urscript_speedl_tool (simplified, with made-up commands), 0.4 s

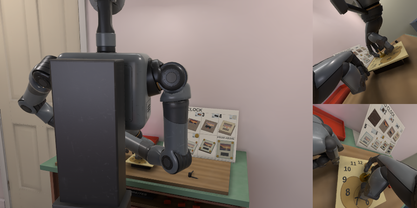R -52 535 1197, 0 100 0, 83 0 56, 19, tips 17 22 108, 26 71 109, 6 44 75, -13 40 67. L -120 534 1278, 62 78 8, -78 62 -10, 0, tips 23 -44 81, 23 -47 124, 6 -44 75, -13 -40 67. Base. Camera 1406, 0 21 98, 100 -1 0

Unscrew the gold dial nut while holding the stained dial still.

right: speedl(in_tool([0.000, 0.000, 0.000, 0.00, 0.00, 0.00]), a=5)
right: rq_move(228)
right: set_thumb([0.000, 0.014, 0.000])
right: set_index([-0.002, -0.021, 0.000])
right: set_middle([0.000, 0.000, 0.000])
right: set_ring([0.000, 0.000, 0.000])
left: speedl(in_tool([0.000, 0.000, 0.000, 0.00, 0.00, 0.00]), a=5)
left: rq_move(255)
left: set_thumb([0.000, 0.000, 0.000])
left: set_index([0.000, 0.000, 0.000])
left: set_middle([0.000, 0.000, 0.000])
left: set_ring([0.000, 0.000, 0.000])
set_base([0.000, 0.000, 0.000])
